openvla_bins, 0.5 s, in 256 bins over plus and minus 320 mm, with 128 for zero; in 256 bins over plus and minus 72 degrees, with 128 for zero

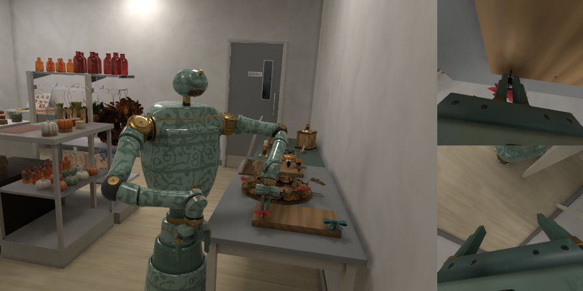R -95 403 1184, -4 98 22, 79 -10 60, 110. L 214 309 1491, -20 94 -27, 95 11 -31, 11. Base. Camera 683, 4 -98 -22

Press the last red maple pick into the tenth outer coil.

128 128 128 128 128 128 255 152 88 136 129 112 124 17 128 128 128
